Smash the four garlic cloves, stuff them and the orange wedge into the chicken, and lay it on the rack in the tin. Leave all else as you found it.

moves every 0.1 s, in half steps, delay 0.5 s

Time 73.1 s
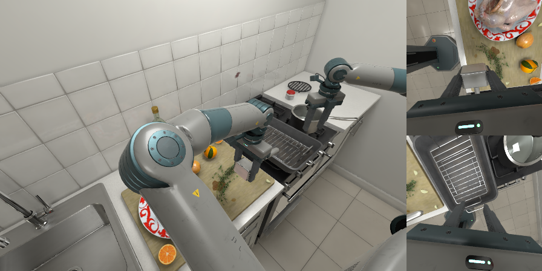C542 R616642410500600499599500513057e694587380 L530647355495600497439500579062e476558298

L497588499505500493500
L499600498505500493500e482550526
L499604498506500494500
L501600497
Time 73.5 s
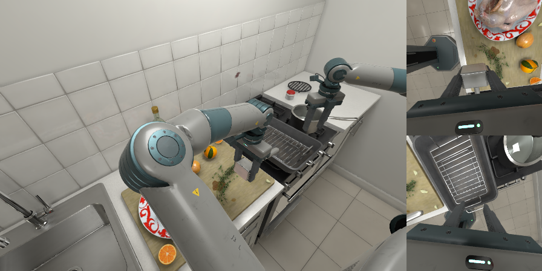C542 R616642410500600500599500513057e694587380 L531649355496600497439500579062e475560299

L500592496
L500576496
L501564497
L501552497
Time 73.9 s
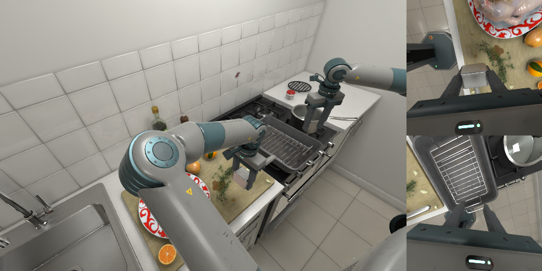C542 R616642410500600499599500513057e694587380 L530666356499600499439500579062e472568303

L501546497500500500510
L498528497500500500508e504516511
L498514497
hold
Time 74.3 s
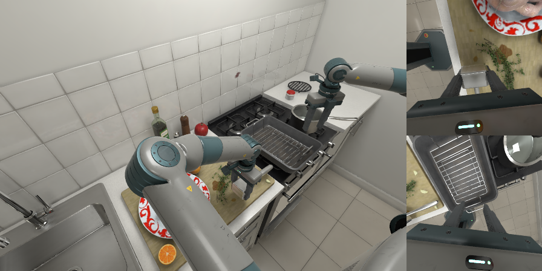C542 R616642410500600499599500513057e694587380 L530683356500600500439500579062e472576308

hold
hold
L501496497
L501480497497500504500
